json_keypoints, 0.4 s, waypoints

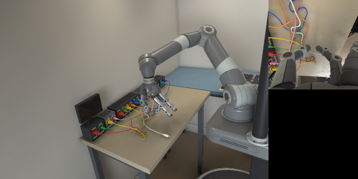R 464 169 89, -1 0 -100, -99 -12 1, 17, tips 0 -21 176, 30 125 157, 0 19 178, -30 124 157. Base. Camera -143 940 653, 63 -67 -40, -76 -64 -13
{"arm": {"points": [465.2, 168.6, 208.6, 482.7, 171.3, 88.5, 446.2, 166.9, 88.7], "thumb": [0.0, -21.2, 175.8], "index": [30.3, 124.6, 157.1], "middle": [0.0, 18.9, 178.3], "ring": [-30.3, 124.3, 157.3]}, "base": [0.0, 0.0, 0.000]}

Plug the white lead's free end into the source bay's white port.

{"arm": {"points": [470.3, 166.6, 209.6, 488.6, 168.9, 89.6, 452.1, 164.6, 89.6], "thumb": [0.0, -21.3, 175.7], "index": [30.3, 123.8, 157.7], "middle": [0.0, 17.8, 177.5], "ring": [-30.3, 123.9, 158.1]}}
